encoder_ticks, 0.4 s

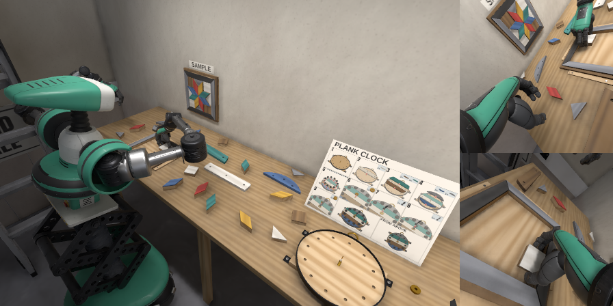R joints 108 32 -96 104 107 -55 -24, 454 37 30, 0 -6 -100, -1 100 -6, 62, tips 15 8 125, 24 85 126, 6 85 126, -10 41 61, -22 40 55. L joints 110 104 -70 113 112 -80 -18, 405 415 187, 1 -1 -100, -86 51 -1, 36, tips 15 -21 125, 24 -72 126, 6 -72 125, -10 -40 66, -22 -40 59. Torso joints 172. Base. Camera -170 -952 764, 63 53 -57, 65 -76 2
3278,2417,953,3226,3263,1425,1771,62,15,8,125,24,85,126,6,85,126,-10,41,61,-22,40,55,3298,3233,1250,3339,3320,1141,1845,36,15,-21,125,24,-72,126,6,-72,125,-10,-40,66,-22,-40,59,172,0,0,2048

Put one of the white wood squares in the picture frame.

3340,2347,921,3184,3259,1330,1816,61,15,9,125,24,85,126,6,85,126,-10,41,65,-21,40,58,3296,3232,1247,3340,3317,1145,1846,36,15,-21,125,24,-72,126,6,-72,125,-10,-40,65,-21,-39,59,173,0,0,2048
